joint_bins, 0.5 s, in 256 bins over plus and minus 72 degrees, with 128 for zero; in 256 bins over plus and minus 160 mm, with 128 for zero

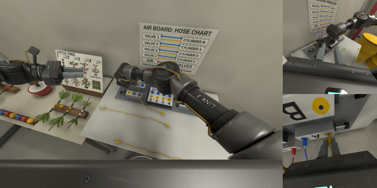R joints 81 -21 -112 45 -60 -37 -14, 681 75 83, 69 -12 -71, 18 98 0, 14. L joints 85 82 -87 120 -19 30 78, 480 282 346, 33 -90 -29, -94 -34 1, 28. Torso joints 782. Base. Head 0 53. Camera 125 0 650, 61 0 -80, 0 -100 0

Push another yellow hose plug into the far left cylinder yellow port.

123 129 132 125 132 124 121 0 128 128 128 128 128 128 128 64 129 128 128 128 128 128
